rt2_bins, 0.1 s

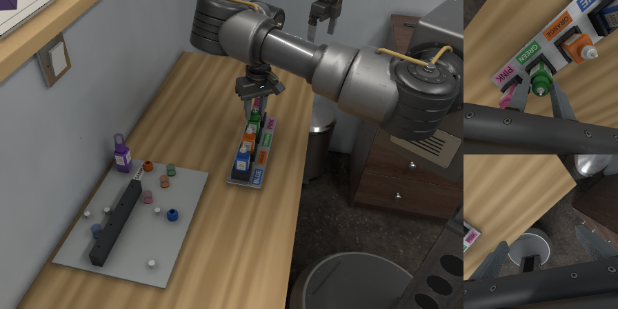R 541 -265 204, 0 0 -100, 0 -100 0, 110. L 506 101 104, 0 0 -100, 40 92 0, 34. Base. Camera -69 847 815, 48 -55 -68, -73 -68 3

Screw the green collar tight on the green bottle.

0 128 128 128 128 128 128 0 128 128 128 128 128 128 225 128 128 128
